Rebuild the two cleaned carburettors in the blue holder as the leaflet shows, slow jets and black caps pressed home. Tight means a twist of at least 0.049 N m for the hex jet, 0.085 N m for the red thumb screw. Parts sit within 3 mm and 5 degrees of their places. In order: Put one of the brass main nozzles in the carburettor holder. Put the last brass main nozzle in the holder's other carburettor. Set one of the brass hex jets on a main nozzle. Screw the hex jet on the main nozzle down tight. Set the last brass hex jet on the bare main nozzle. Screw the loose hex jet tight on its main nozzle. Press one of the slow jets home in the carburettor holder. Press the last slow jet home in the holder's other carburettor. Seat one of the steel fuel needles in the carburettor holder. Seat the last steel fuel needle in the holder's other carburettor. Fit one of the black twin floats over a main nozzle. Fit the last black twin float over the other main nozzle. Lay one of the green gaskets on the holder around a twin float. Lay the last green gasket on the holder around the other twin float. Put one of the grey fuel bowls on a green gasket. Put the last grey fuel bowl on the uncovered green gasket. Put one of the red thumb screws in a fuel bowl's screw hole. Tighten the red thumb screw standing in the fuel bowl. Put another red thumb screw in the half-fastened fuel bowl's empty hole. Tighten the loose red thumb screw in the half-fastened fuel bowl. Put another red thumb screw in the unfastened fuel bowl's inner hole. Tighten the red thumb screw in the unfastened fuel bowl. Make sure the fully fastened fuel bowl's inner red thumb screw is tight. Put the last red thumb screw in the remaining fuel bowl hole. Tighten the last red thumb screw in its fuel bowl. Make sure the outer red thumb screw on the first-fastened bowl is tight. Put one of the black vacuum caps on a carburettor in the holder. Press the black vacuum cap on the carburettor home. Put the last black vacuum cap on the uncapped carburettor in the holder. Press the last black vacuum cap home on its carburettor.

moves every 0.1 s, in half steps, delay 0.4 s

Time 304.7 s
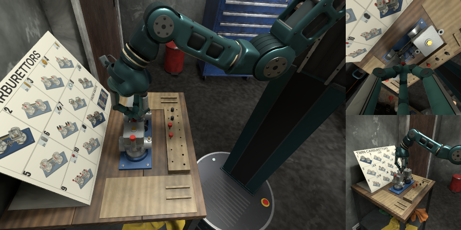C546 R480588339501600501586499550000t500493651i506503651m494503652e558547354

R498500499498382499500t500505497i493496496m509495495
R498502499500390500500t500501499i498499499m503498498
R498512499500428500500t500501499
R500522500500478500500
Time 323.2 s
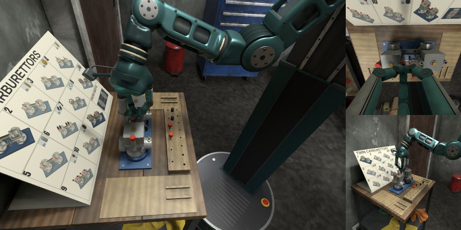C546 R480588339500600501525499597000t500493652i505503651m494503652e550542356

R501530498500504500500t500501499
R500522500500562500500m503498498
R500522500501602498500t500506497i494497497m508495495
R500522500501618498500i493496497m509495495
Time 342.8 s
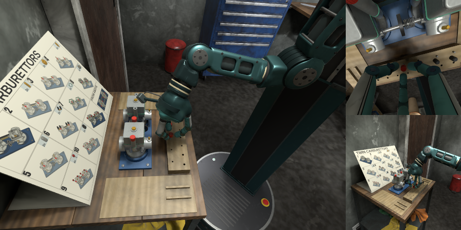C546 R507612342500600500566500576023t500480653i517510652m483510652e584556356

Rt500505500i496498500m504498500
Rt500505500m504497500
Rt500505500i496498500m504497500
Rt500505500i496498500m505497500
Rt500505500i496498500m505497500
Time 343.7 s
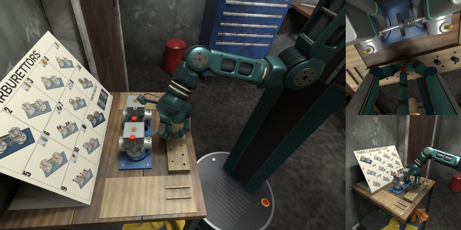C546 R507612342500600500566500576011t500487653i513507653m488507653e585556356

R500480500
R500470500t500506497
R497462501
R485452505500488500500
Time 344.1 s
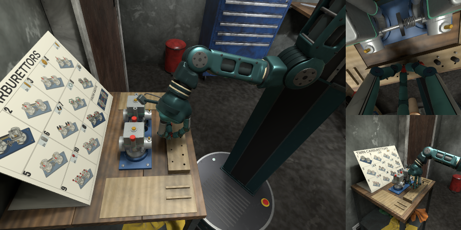C546 R507612342500600500566500576009t500488653i512507652m489506653e585556356

R468444509500474500500
R451434515500458500500
R436428520500446500500
R421428525500432500500
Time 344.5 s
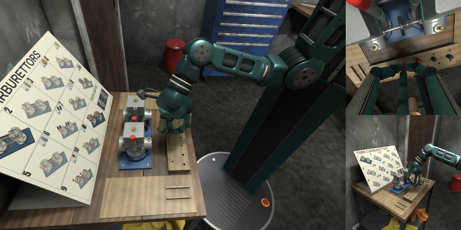C546 R507605342500600500565500576009t500488652i512507652m489506652e583555356

R413432528501426498500
R423444525501432498500
R438460520498444499500
R458478513498460499500
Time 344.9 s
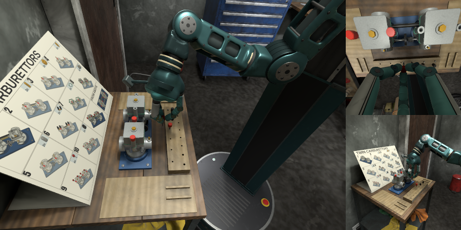C546 R496592345499600500538500593009t500488652i512507652m489506652e564550359

R470486510500474500500
R485496505502486501500
R495504502
hold
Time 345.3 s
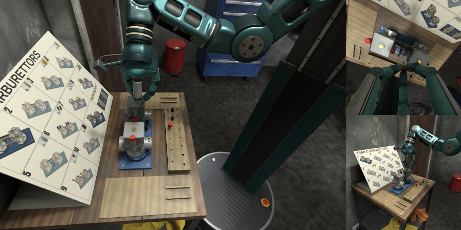C546 R482582350500600500498500600009t500488652i512507652m489506652e546540361

hold
hold
hold
hold
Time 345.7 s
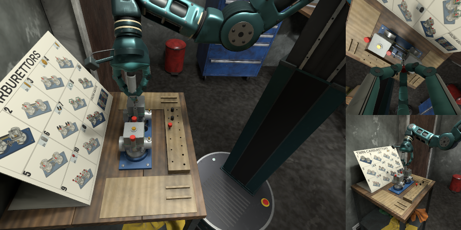C546 R478581351500600500485500599009t500488652i512507652m489506652e541535362

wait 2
R500514500
R501528498
R503540499
R502542501
R500536500
R500524500500508500500
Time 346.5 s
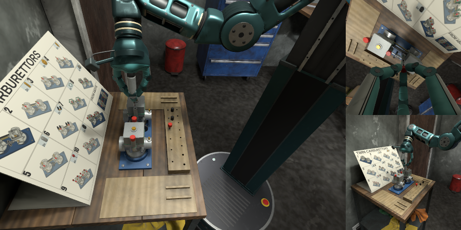C546 R479583351500600500485500599009t500488652i512507652m489506652e541536362

R500512500500550500500
R499504502500596500500
R499500502500622500500
R499500502500628500500
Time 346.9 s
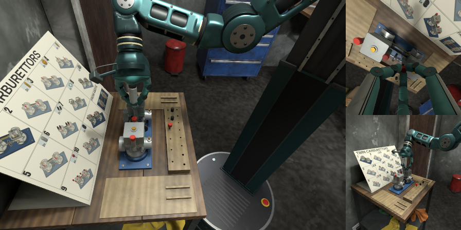C546 R479591351500600500485500599009t500488652i512507652m489506652e542537362

R499502502501628503500
R500500500501620503500
R498500499501578503500
R497500501499532502500
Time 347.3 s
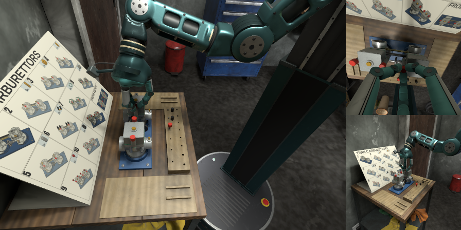C546 R479592351501600500548499587009t500488652i511507652m489506652e553545360

hold
hold
Rt500503499i497498499m504498498
R500498500500492500500t500499500i500500501m501500500
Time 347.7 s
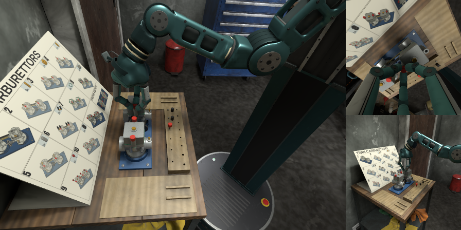C546 R479592351500600500593500537009t500488652i512507652m489507652e559548357

R502492501500450500500i501500500m499500500
R501486503501404498500t500498500i501501500m499501500
R499484502500378500500t500499499i502501499m498501499
R499486502500372500500t500498499i503502499m497502499
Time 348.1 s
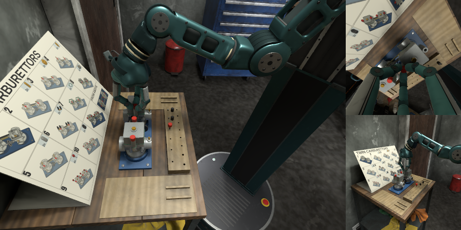C546 R479592351500600500593500537010t500488653i512507652m488507653e559548357

R500488500500372500500t500497500i502501500m497501500
R499486497498380499500
R499490497498422499500
R498496499498468499500
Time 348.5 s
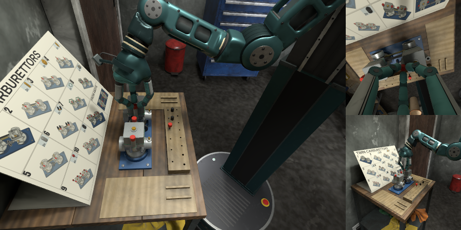C546 R479589351500600500551500586014t500485652i513508652m487508652e551543361

hold
hold
Rt500503500i498499500m502499500
Rt500505500i496498500m504498500
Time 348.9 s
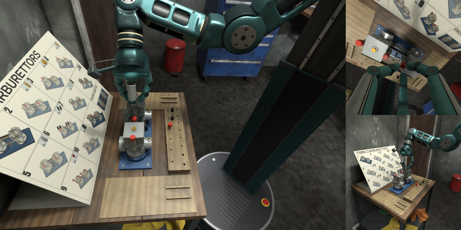C546 R479587351500600500485500599018t500483652i515509652m485509652e542536362

Rt500505500
Rt500505500i496498500m504498500
Rt500505500i496498500m504498500
Rt500505500i496498500m504498500
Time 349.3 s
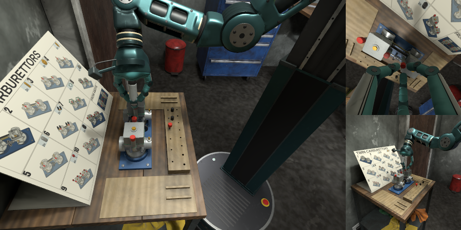C546 R479587351500600499485501599018t500483652i515509652m485509652e541536362

Rt500505500i496498500m505497500
Rt500504500i496498500m505497500
R500502500i495497500m505497500
R500512500t500505498i495497498m505497497
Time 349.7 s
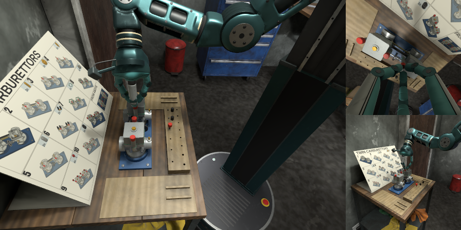C546 R479587351500600500485500599005t500491653i510506652m490506653e541536362

R500522500500508500500t500507497i494496496m507496496
R502520501500550500500t500506497i494497496
R502514501502596501500t500509495i490494494m511494494
R500514500501622498500t500510495m512493493
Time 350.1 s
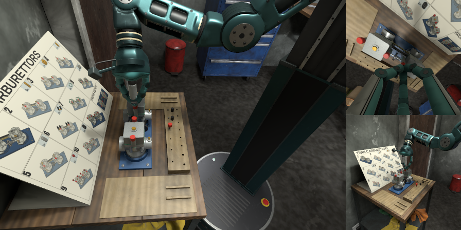C546 R479587351500600500485500599000t500493654i508505654m492504654e541536362

R500514500501628498500t500511495i488493493m512493493
R500514500500630500500t500512495m513492492
R500510500500622500500t500513494i487492492m515492491
R500500500500580500500t500513493i486492491m516491490
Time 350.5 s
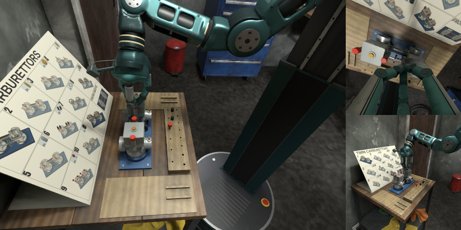C546 R479589351499600500528500596000t500493653i507504653m493504653e550542361

R498488499502526501500t500514492i485491490m517490489
R498486499502456501500t500515492i483490489
R500490500500404500500t500513493i485491490m516491490
R501498503500378500500t500514492i484491489m517490489
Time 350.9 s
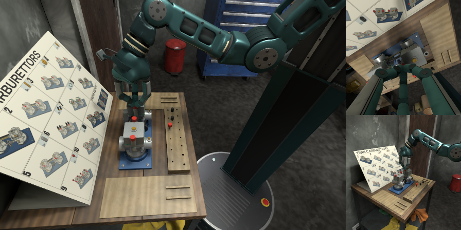C546 R479589351500600499590500543000t500494653i507504653m493504653e559548357

R499498502500374500500t500515492i483490489m518490488
R497500501498374499500t500516491i482490488m519489487
R496502499498380499500t500516490i481489487m520489486
R498512499497422501500t500517490i480489486m520488485
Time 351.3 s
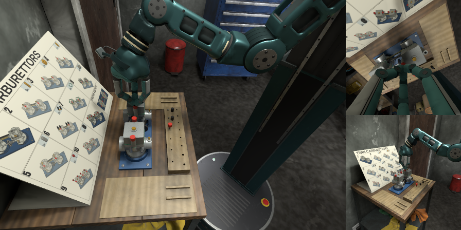C546 R479587351500600501576499565000t500494653i506504653m494504653e556546359

R499522497499476502500t500511494i487493492m514492492
R502520501500544500500t500504497i496498497m505497497
R502516501501596498500
R500516500501624498500m504498497
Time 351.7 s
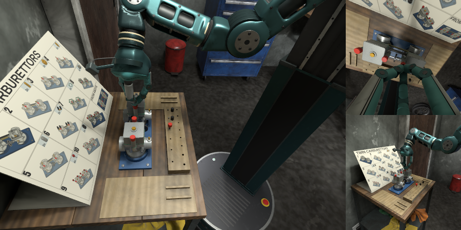C546 R479588351500600500491500600000t500494653i506504653m494504653e542537362

R500514500501630498500m503498498
R501514498500630500500t500508496i491495495m508495496
R501510498499622502500t500516491i481489487m518490488
R501498498499582502500t500523486i473484479m526485480
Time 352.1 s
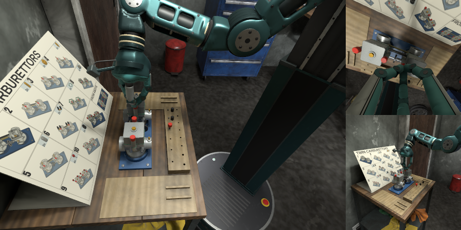C546 R479589351500600500527500596000t500493653i507504653m494503652e549542361

R498488499501528503500t500524486
R498486499502460501500t500521488i476486482m524486483
R500490500500406500500
R499496502500378500500t500522487i475486481m525486481
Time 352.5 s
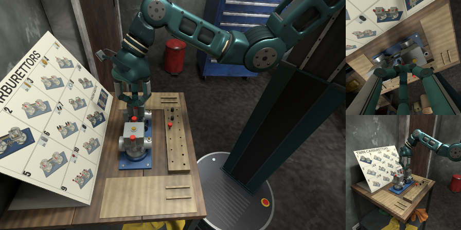C546 R479589351500600500590500544000t500493653i506504652m494503651e558548357

R499498502499372502500t500523486i474485480m526485480
R497500501497374501500t500523485i474485479m527485479
R496502499498382499500
R496512499498422499500t500520487i477487482m523487482
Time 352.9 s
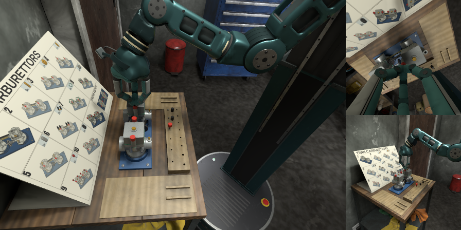C546 R479587351501600500569499573000t500494653i506503652m494503652e553545360

R499522497500476500500t500513492i485491489m515491489
R502520501500544500500t500506496i493496496m507496496
R504514501502596501500t500504498i497498498m503498499
R502514501500624500500t500507496i492496495m507496496
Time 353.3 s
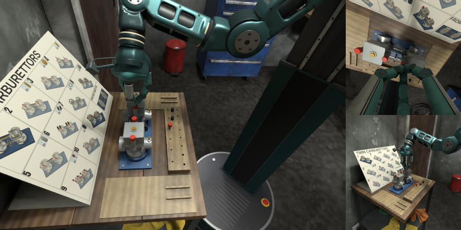C546 R479588351500600500491500600000t500494653i506503652m494503652e542536362

R502512501501630498500t500509495i490494494m508495495
R502512501500630500500t500510495i489494494m510494495
R503510499500622500500t500511495i488493493m511494494
R501498498499582502500t500512494i487492492m512493493
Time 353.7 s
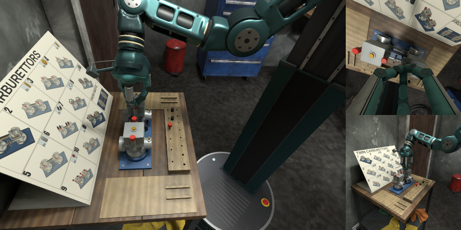C546 R479589351499600500516500599000t500493653i507504653m495503651e546540362

R501488498499528502500t500513493i486492491m513492492
R498486499499458502500t500514493m514492492
R499490502500406500500i485492491m515492492
R499496502500380500500t500514493i484491490m516491491
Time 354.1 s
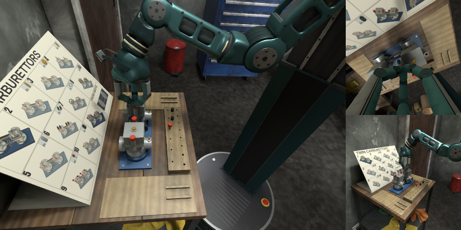C546 R479589351500600500590500544000t500493653i507504652m494503651e558548357

R497498501499374502500t500515492i483490489m517490489
R497500501499372502500t500516491i482490488m518490488
R496502499500380500500i481489487m519489487
R498512499500422500500t500517490i481489486m519489486
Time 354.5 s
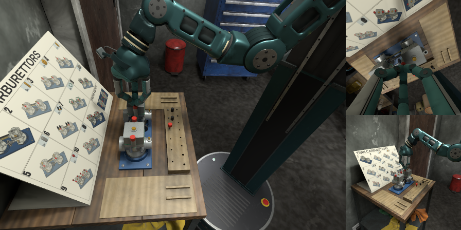C546 R479587351501600500569499573000t500494653i507504652m494503652e553545360

R499522497498476499500t500511494i488493492m512493492
R502520501500544500500t500504498i496498498m504498498
R502514501500596500500t500507496i492496495m507496496
R502514501500624500500t500509495i491495494m509495495
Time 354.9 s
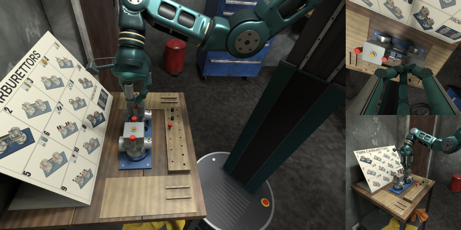C546 R479588351500600500491500600000t500494653i506504653m494503652e542537362

R502514501501630498500t500510495i489494494m510494495
R503514499500630500500t500511494i488493493m511494494
R501512498500622500500t500512494i487492492m513493493
R501512498499582502500t500513493i486492491m514492492
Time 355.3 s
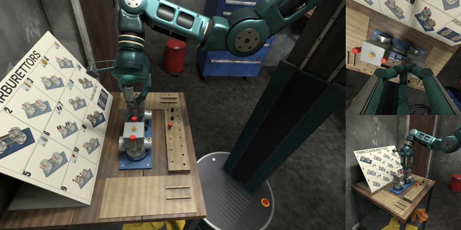C546 R479589351500600500527500596000t500493653i507504653m494503652e550542361

Rt500514493i485491491m515492492
Rt500515493i484491490m516491491
R498512499500502500500t500516492i483490489m517490490
R498510499t500516491i482490488m518490489
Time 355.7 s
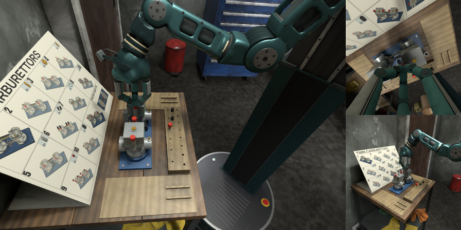C546 R479589351500600500590500544000t500493653i507504653m494503652e559548357

R498500499t500517490i481489487m519489488
R498488499501494498500t500518490i480488486m520489487
R498488499500452500500t500519489i479488485m521488485
R500490500500406500500t500519488i478487484m522487484
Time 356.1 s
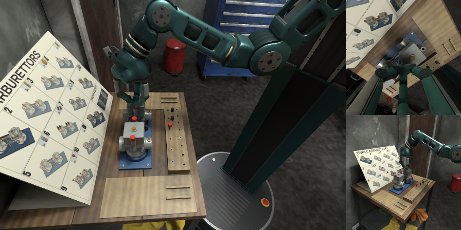C546 R479589351499600500593501538000t500494653i506504653m494503652e559548357

R502496501499380502500t500520488i477487483m523487483
R499498502499374502500t500521487i476486482m524486482
R497500501500372500500i476486481m525486481
R496502499500380500500t500522486i475485480m525485480
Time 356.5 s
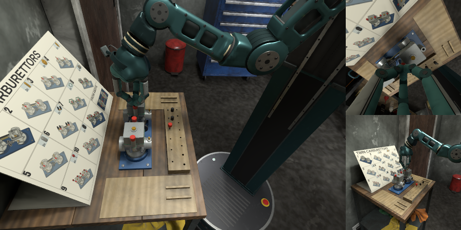C546 R479588351500600500582500557000t500494653i506504653m494503652e556546359

R496512499498422499500t500520487i477487482m523487482
R498524499498476499500t500513492i485491490m515491490
R502520501500544500500t500506496i494496496m506496496
R502514501502596501500t500507496i493496495m507496496
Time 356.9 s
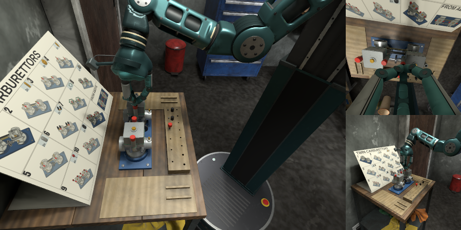C546 R479587351500600501509499600000t500494653i506503652m495503652e544538362

R502514501500624500500t500508496i492495495m508496496
R502514501500630500500t500510495i490494494m509495495
R503512499500632500500t500511495i489494494m510494495
R501510498500622500500t500512495i487493493m512493494
